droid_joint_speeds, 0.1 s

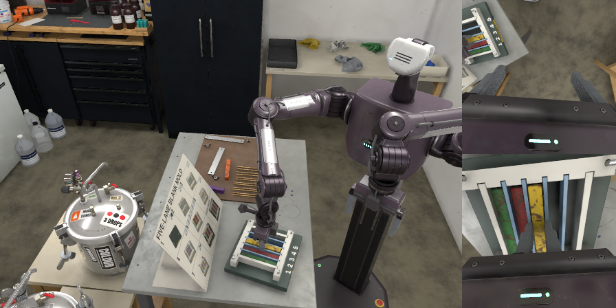R joints 96 31 -117 83 -67 8 32, 541 -192 69, 0 0 -100, -94 -33 0, 18. L joints 147 14 -132 85 -76 56 147, 511 123 404, 0 0 -100, 0 100 0, 110. Torso joints 941. Base. Camera 1259 277 1162, -59 -51 -62, -65 76 -1

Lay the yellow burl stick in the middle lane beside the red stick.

[0.00, 0.00, 0.00, 0.00, 0.00, 0.00, 0.00, 0.74, 0.00, 0.00, 0.00, 0.00, 0.00, 0.00, 0.00, 0.00, 0.000, 0.000, 0.000, 0.00]
